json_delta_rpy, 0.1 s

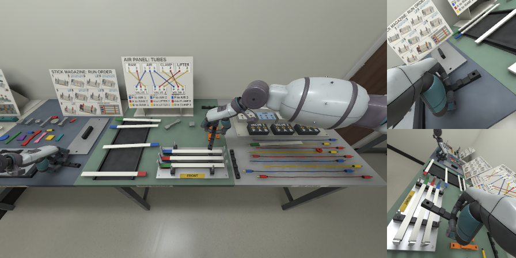R 603 -99 961, 1 1 -100, 29 96 1, 4, tips 24 41 132, 27 75 134, 9 56 79. L 510 674 818, 1 0 -100, -100 10 -1, 4, tips 24 -40 132, 27 -74 134, 9 -56 78. Base. Head 0 48. Camera 197 -1 1436, 67 0 -74, 0 -100 0

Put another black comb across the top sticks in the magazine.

{"right": {"position": {"x": -13.3, "y": 2.5, "z": -5.9}, "rotation": {"roll": 0.2, "pitch": 0.1, "yaw": 3.6}, "grip": 0.00}, "left": {"grip": 0.00}}
